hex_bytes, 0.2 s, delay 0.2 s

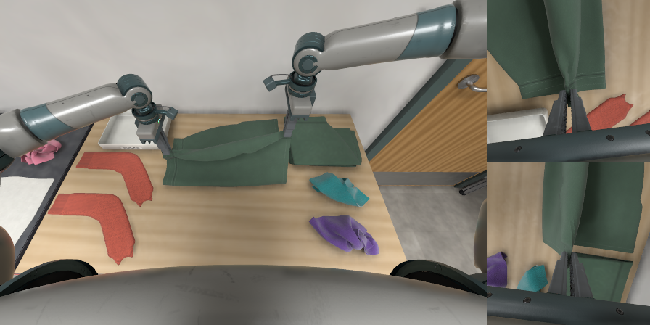R 145 507 436, 0 100 0, -1 0 100, 6. L -288 607 433, 0 100 -2, 0 -2 -100, 9. Base. Head 0 58. Camera 1512, 0 85 53, 100 0 0

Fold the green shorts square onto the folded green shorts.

7FE9748C48007FF80CF3B80174D8537BE80480DF4C800800800800800
